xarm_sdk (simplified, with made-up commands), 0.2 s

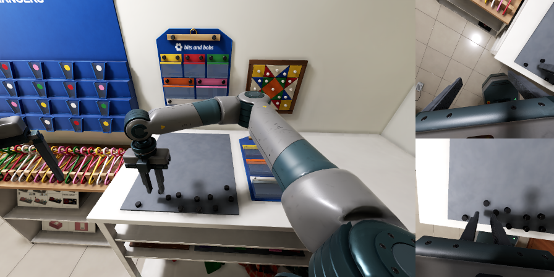R 560 -129 864, 0 -1 -100, -60 -80 1, 32. L 608 157 1018, 0 0 -100, 0 -100 0, 128. Base. Head -35 33. Camera 129 -51 1338, 68 -48 -55, -57 -82 0
right.set_servo_cartesian([559.9, -128.9, 864.2, 179.6, -0.1, -37.2])
right.set_gripper_position(215)
left.set_servo_cartesian([608.2, 156.8, 1018.3, -180.0, 0.1, 0.1])
left.set_gripper_position(850)
base.move(0.0, 0.0, 0.0)
head.move(-35.0, 32.9)

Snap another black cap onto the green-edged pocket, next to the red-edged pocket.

right.set_servo_cartesian([568.5, -74.1, 856.2, 180.1, -0.1, -37.1])
left.set_servo_cartesian([608.0, 157.1, 1017.9, -179.9, 0.2, 0.1])
base.move(-0.1, 0.0, 0.0)
head.move(-34.9, 33.0)
